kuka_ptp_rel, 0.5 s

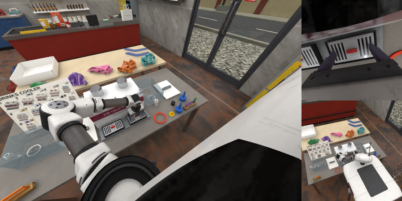R joints -27 94 118 109 108 61 91, 691 -170 48, 18 0 -98, 1 -100 0, 101. Torso joints 670. Base. Camera 238 -40 740, 58 -34 -74, -51 -86 0

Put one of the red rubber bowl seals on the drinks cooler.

PTP_REL {A1 -0.25, A2 1.96, A3 -1.89, A4 1.34, A5 -2.48, A6 1.36, A7 0.03}
GRIP(109.6)
